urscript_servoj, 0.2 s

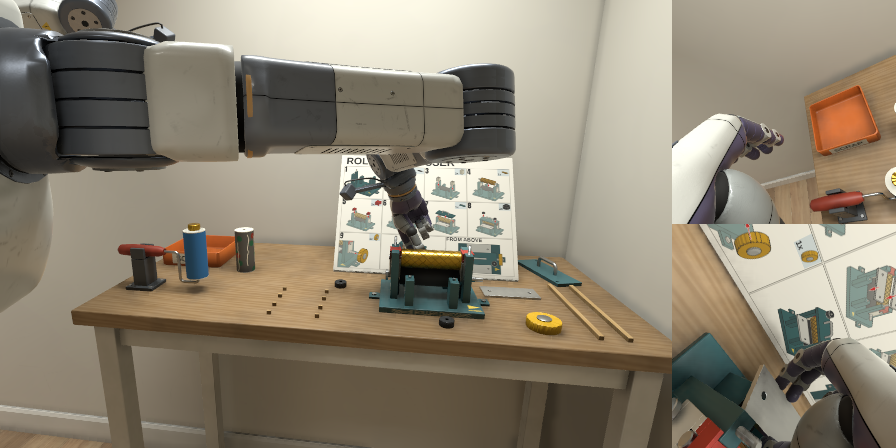R joints 87 84 -99 86 63 -69 12, 450 -650 76, -42 -34 -84, 90 -25 -35, 41, tips 16 19 124, 23 77 126, 6 73 125, -10 43 56, -22 42 51. L joints 106 5 -81 94 -111 98 -94, 512 -97 306, 0 0 -100, -100 0 0, 96, tips 15 12 123, 21 -106 124, 4 -106 125, -13 -107 122, -28 -104 102. Torso joints 651. Base. Camera -299 -344 335, 96 -16 -24, -16 -99 1
servoj([1.5246, 1.4736, -1.7261, 1.5095, 1.0977, -1.2006, 0.2181]) # right
rq_move(146) # right
set_thumb([0.016, 0.019, 0.124]) # right
set_index([0.023, 0.077, 0.126]) # right
set_middle([0.006, 0.073, 0.125]) # right
set_ring([-0.010, 0.043, 0.056]) # right
set_little([-0.022, 0.042, 0.051]) # right
servoj([1.8423, 0.0834, -1.4137, 1.6391, -1.9379, 1.7116, -1.6416]) # left
rq_move(0) # left
set_thumb([0.015, 0.012, 0.123]) # left
set_index([0.021, -0.106, 0.124]) # left
set_middle([0.004, -0.106, 0.125]) # left
set_ring([-0.013, -0.107, 0.122]) # left
set_little([-0.028, -0.104, 0.102]) # left
set_torso([0.651])
set_base([0.000, 0.000, 0.0000])

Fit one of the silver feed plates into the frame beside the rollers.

servoj([1.5234, 1.4738, -1.7269, 1.5105, 1.0991, -1.1999, 0.2192]) # right
rq_move(139) # right
set_thumb([0.016, 0.017, 0.124]) # right
set_index([0.023, 0.079, 0.126]) # right
set_middle([0.006, 0.075, 0.125]) # right
set_ring([-0.011, 0.042, 0.056]) # right
set_base([0.000, 0.000, -0.0001])
